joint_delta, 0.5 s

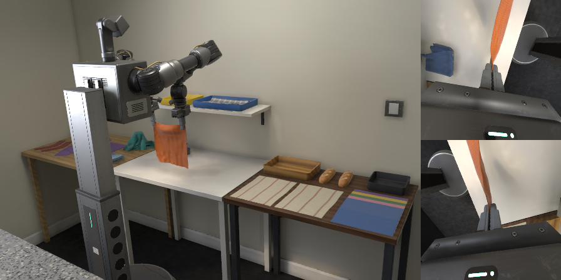R joints 107 11 -121 126 -58 -8 107, 412 -102 1111, 10 4 -99, 99 5 10, 2. L joints 101 21 -113 132 -64 -13 109, 400 126 1112, 11 -13 -99, -99 -5 -10, 2. Torso joints 939. Base. Camera -1066 -1552 1645, 73 62 -29, 63 -77 -6

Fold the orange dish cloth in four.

R461489472471518465476499 L452501483467511464465498 T503 B500500500
